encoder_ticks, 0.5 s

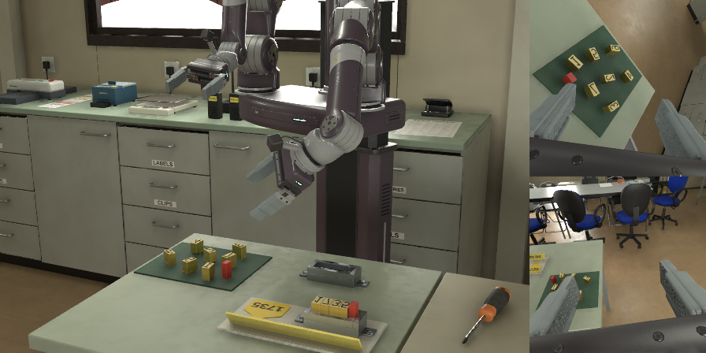R joints -19 -17 45 143 1 -65 172, 391 -77 325, 91 30 -29, 35 -93 13, 94. L joints 36 42 43 52 -126 -70 -95, 522 313 165, 32 -71 -63, -55 -68 49, 94. Torso joints 739. Base. Camera 1439 1326 578, -66 -71 -26, -73 68 -1
1830,1856,2561,3678,2059,1314,4009,94,2455,2520,2536,2635,617,1257,971,94,739,0,0,2048

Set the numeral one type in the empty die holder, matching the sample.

1830,1856,2561,3678,2059,1313,4009,94,2366,2540,2498,2535,523,1323,755,94,739,0,0,2048
